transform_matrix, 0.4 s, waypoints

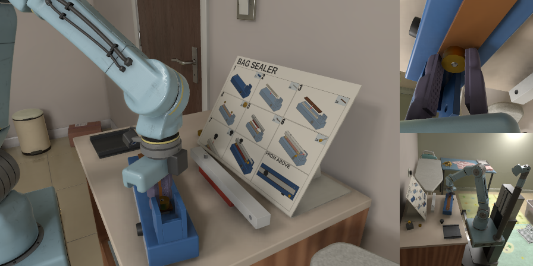R 368 -252 76, 0 0 -100, 86 51 0, 24. Base. Camera 211 -688 398, 43 81 -40, 88 -48 -2
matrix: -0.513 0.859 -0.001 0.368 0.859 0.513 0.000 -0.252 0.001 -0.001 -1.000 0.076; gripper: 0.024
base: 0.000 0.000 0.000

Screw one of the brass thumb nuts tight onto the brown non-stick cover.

matrix: -0.485 0.874 -0.008 0.368 0.874 0.485 0.006 -0.253 0.009 -0.004 -1.000 0.073; gripper: 0.000
